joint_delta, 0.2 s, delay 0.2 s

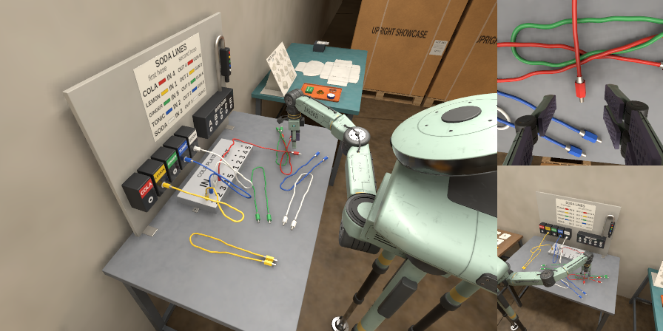R joints 74 104 -95 56 100 -99 141, 661 -482 89, -11 -4 -99, 35 -94 0, 56. Torso joints 618. Base. Camera 247 582 915, 41 -62 -66, -84 -54 -1

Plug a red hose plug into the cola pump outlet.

R512493496516508522489476
